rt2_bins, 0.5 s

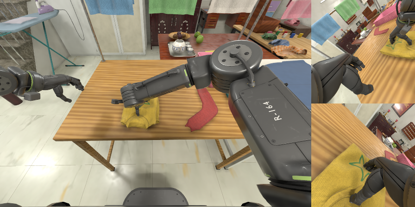R 505 80 799, 0 0 -100, 99 -15 0, 81, tips 13 -6 103, 18 89 104, 3 90 105, -10 90 102, -23 88 86. L 463 326 932, 16 -8 -98, -90 41 -18, 50, tips 13 -8 104, 17 -71 105, 3 -70 105, -11 -71 102, -23 -73 92. Base. Head 0 48. Camera 131 2 1247, 67 0 -75, 0 -100 0

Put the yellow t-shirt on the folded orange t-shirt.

0 128 128 128 128 128 128 0 128 128 128 128 128 128 128 128 128 128 128 128 128 128 128 128 128 128 128 128 128 97 128 128 128 128 128 128 128 128 128 128 128 128 128 128 128 110 128 128 128 128
